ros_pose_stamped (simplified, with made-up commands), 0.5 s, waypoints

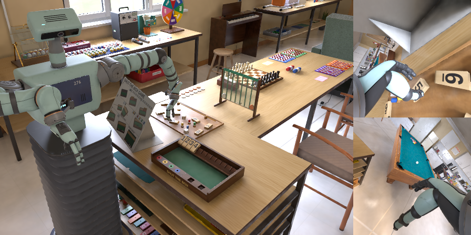R 434 -174 381, 0 0 -100, 100 0 0, 81, tips 13 -10 103, 20 89 104, 5 90 105. L 38 624 43, 16 7 -98, -38 93 0, 37, tips 13 -15 105, 20 -64 105, 6 -65 105. Base. Camera 1228 -469 973, -63 60 -50, 69 73 1
right_pose: {position: {x: 0.4338, y: -0.1737, z: 0.3814}, orientation: {x: -0.707, y: -0.707, z: 0.001, w: 0.001}}
right_gripper: {position: 0.0806}
right_thumb: {thumb_x: 0.0126, thumb_y: -0.0103, thumb_z: 0.1033}
right_index: {index_x: 0.0199, index_y: 0.0889, index_z: 0.1043}
right_middle: {middle_x: 0.0053, middle_y: 0.0896, middle_z: 0.1053}
left_pose: {position: {x: 0.0379, y: 0.6244, z: 0.0425}, orientation: {x: -0.192, y: 0.978, z: 0.017, w: 0.085}}
left_gripper: {position: 0.0366}
left_thumb: {thumb_x: 0.0131, thumb_y: -0.0150, thumb_z: 0.1045}
left_index: {index_x: 0.0199, index_y: -0.0640, index_z: 0.1055}
left_middle: {middle_x: 0.0057, middle_y: -0.0645, middle_z: 0.1053}
base: {forward: 0.0000, left: 0.0000, turn_left: 0.000}

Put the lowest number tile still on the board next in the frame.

right_pose: {position: {x: 0.4332, y: -0.1731, z: 0.3815}, orientation: {x: -0.707, y: -0.707, z: 0.001, w: 0.001}}
right_index: {index_x: 0.0200, index_y: 0.0889, index_z: 0.1043}
right_middle: {middle_x: 0.0054, middle_y: 0.0896, middle_z: 0.1053}
left_pose: {position: {x: 0.0375, y: 0.6245, z: 0.0227}, orientation: {x: -0.196, y: 0.977, z: 0.017, w: 0.085}}
left_gripper: {position: 0.0365}
left_thumb: {thumb_x: 0.0131, thumb_y: -0.0149, thumb_z: 0.1045}
left_index: {index_x: 0.0199, index_y: -0.0642, index_z: 0.1054}
base: {forward: 0.0001, left: 0.0000, turn_left: 0.000}
